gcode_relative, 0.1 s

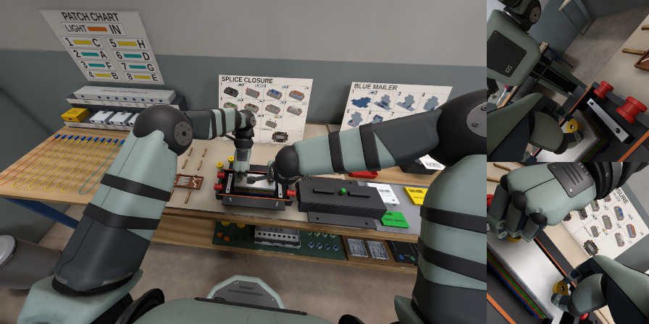R 481 -54 97, 0 0 -100, 100 2 0, 10, tips 14 24 104, 13 55 105, 6 38 53, -9 36 47. L 481 60 98, 0 -1 -100, 100 2 0, 9, tips 13 -25 104, 13 -57 105, 5 -38 53, -8 -36 47. Base. Head 6 49. Camera 133 9 583, 65 7 -75, 10 -99 0

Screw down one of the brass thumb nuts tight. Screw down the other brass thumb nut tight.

T1 G91 G1 X0.0 Y0.0 Z0.0 A0.0 B0.0 C0.0 S0.0
T2 G91 G1 X0.0 Y0.0 Z0.0 A0.0 B0.0 C0.0 S0.0
